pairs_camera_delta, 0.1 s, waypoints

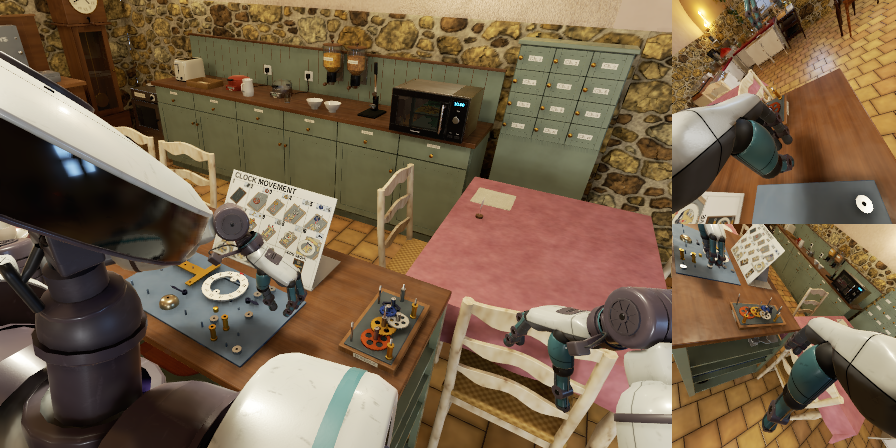R 364 260 743, -3 86 50, -21 -50 84, 119, tips 21 -14 152, 30 130 154, 6 130 155. L -140 207 1036, -1 85 53, -98 -12 17, 19, tips 21 -38 153, 34 -77 155, 9 -77 155. Base. Camera 837, 3 -86 -50

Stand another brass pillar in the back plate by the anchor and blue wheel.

R: position x=+0 y=+0 z=+0 rotation rx=-0.1 ry=+0.0 rz=-0.1 thumb thumb_x=+0 thumb_y=+0 thumb_z=+0 index index_x=+0 index_y=+0 index_z=+0 | L: position x=-31 y=-4 z=+7 rotation rx=-0.1 ry=-0.7 rz=-0.2 grip=+1 thumb thumb_x=+0 thumb_y=+0 thumb_z=+0 index index_x=+0 index_y=+1 index_z=+0 | base forward=+0 left=+0 turn_left=+0.0
